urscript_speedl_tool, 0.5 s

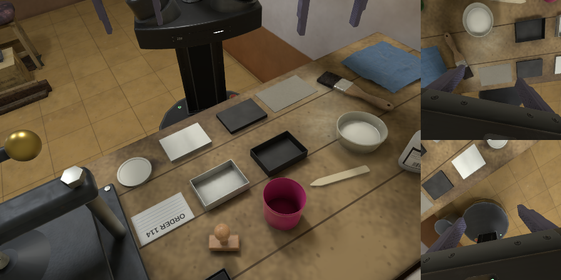R -216 321 662, 0 100 0, -99 0 -16, 110. L 222 342 609, 0 100 0, -99 0 -13, 107. Camera 601, -8 75 65, 99 10 0

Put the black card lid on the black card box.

speedl(in_tool([0.000, 0.225, 0.000, 0.00, 0.00, 0.00]), a=5) # right
rq_move(0) # right
speedl(in_tool([-0.013, 0.160, 0.160, -0.09, 0.13, 0.97]), a=5) # left
rq_move(21) # left
